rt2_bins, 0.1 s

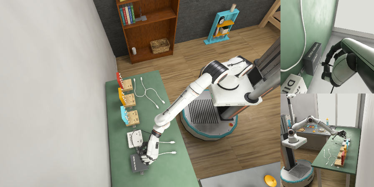R 765 558 863, 83 28 -48, -30 95 4, 0, tips 25 52 154, 30 79 157, 9 64 89, -14 61 79, -31 59 72. Base. Camera 640 627 1818, 12 -50 -86, -99 -2 -12

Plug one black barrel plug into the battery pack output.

0 128 128 128 128 128 128 255 128 124 129 128 131 130 128 129 127 128 128 128 128 128 128 128 128 128
